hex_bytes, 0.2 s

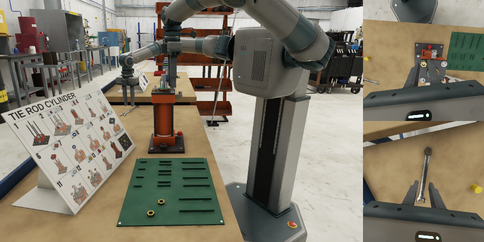R -318 385 1418, 0 100 0, 96 0 -30, 34. L -37 178 980, 0 100 0, 24 0 -97, 25. Base. Camera 430, 0 33 94, 100 -1 0

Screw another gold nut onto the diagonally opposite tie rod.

800800800800800800BBE7F58028027F97F3541CDF800800800
